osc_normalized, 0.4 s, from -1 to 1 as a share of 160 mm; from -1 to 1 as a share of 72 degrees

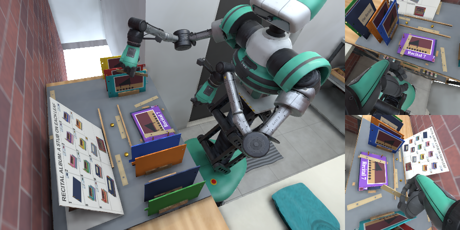R 555 -210 227, -3 -18 -98, 55 82 -17, 0, tips 18 37 106, 19 50 108, 7 45 63, -10 43 56, -22 41 51. L 293 -44 165, -6 -58 -81, -65 -59 47, 12, tips 15 -33 124, 24 -60 125, 6 -60 125, -10 -40 66, -21 -39 60. Base. Camera 748 592 868, -32 -59 -74, -92 37 11

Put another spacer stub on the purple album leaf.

[0.084, 0.014, -0.106, -0.003, -0.017, -0.014, 1.00, 0.000, 0.000, 0.000, 0.000, 0.000, 0.000, 0.000, 0.000, 0.000, 0.000, 0.000, 0.000, 0.000, 0.000, 0.000, 0.000, 0.000, 0.000, 0.000, 0.000, 0.000, 0.74, 0.000, 0.000, 0.000, 0.000, 0.000, 0.000, 0.000, 0.000, 0.000, 0.000, 0.000, 0.000, 0.000, 0.000, 0.000, 0.000, -0.001, 0.001]
